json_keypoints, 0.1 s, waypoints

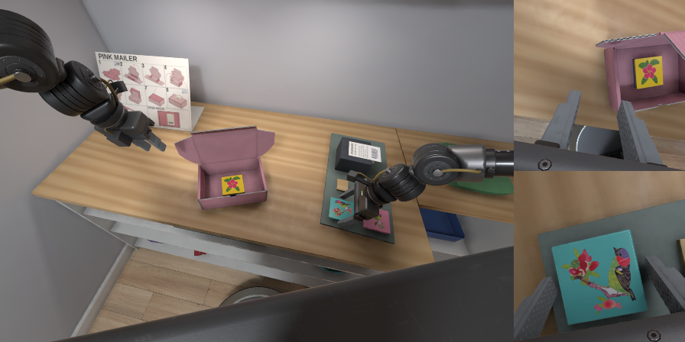R 373 -351 32, 17 33 -93, 89 -46 0, 92. L 550 197 251, 20 -25 -95, -35 -92 17, 39. Head -10 53. Camera 124 -13 647, 59 -10 -80, -17 -98 0
{"right": {"points": [352.7, -390.3, 143.7, 323.1, -325.0, 32.3, 422.7, -376.4, 32.2]}, "left": {"points": [525.2, 227.2, 364.1, 539.3, 169.5, 255.7, 559.8, 224.2, 245.5]}, "head": [-0.174, 0.924]}

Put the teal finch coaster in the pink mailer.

{"right": {"points": [352.4, -389.8, 144.6, 326.2, -326.2, 33.1, 419.6, -374.4, 33.1]}, "left": {"points": [525.6, 227.4, 363.8, 539.6, 169.7, 255.4, 560.2, 224.4, 245.2]}, "head": [-0.168, 0.924]}
